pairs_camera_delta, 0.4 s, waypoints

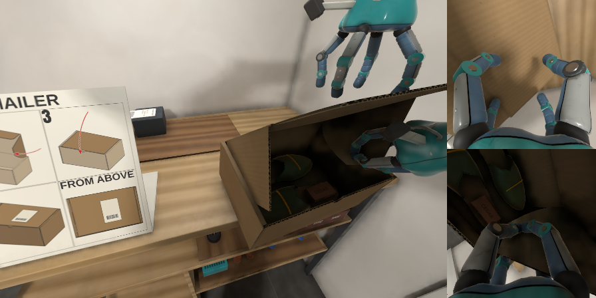R 274 10 332, -26 13 96, 80 -53 29, 1, tips 0 -7 121, 8 0 122, 0 7 122, -7 0 123. L 218 -110 284, 2 84 55, -62 -42 66, 96, tips 0 47 124, 46 0 123, 0 -62 121, -47 0 123. Base. Head 24 36. Camera 1153, 0 -81 -59

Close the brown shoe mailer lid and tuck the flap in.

R: position x=+2 y=-10 z=-4 rotation rx=+0.8 ry=+0.0 rz=-0.4 grip=-1 thumb thumb_x=+0 thumb_y=+17 thumb_z=-12 index index_x=-28 index_y=+5 index_z=-23 middle middle_x=+0 middle_y=-28 middle_z=-23 ring ring_x=+28 ring_y=+0 ring_z=-23 | L: position x=-1 y=+12 z=+15 rotation rx=-2.7 ry=-2.3 rz=+0.9 grip=-24 thumb thumb_x=+0 thumb_y=+0 thumb_z=+0 index index_x=+0 index_y=+0 index_z=+0 middle middle_x=+0 middle_y=+26 middle_z=+2 ring ring_x=+0 ring_y=+0 ring_z=+0 | base forward=+0 left=+0 turn_left=+0.0
